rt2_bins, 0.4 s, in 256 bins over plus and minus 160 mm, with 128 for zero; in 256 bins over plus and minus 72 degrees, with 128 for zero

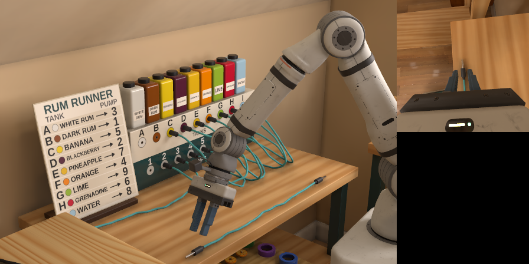R 434 368 67, 5 49 -87, 99 -11 -1, 23. Base. Camera -349 1429 799, 56 -76 -34, -80 -59 -1

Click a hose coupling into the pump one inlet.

0 128 129 126 128 128 128 203 128 128 128
